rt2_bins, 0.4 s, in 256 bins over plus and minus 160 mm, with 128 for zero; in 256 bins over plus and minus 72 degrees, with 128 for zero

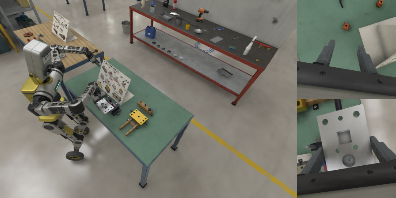R 454 -53 997, 35 -36 -87, -71 -70 0, 96. L 320 521 1009, 48 12 -87, 25 -97 0, 50. Base. Camera 736 -887 2108, 8 63 -77, 100 -5 7

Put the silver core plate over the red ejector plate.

0 109 142 117 128 128 128 63 128 128 128 128 128 128 140 128 128 128
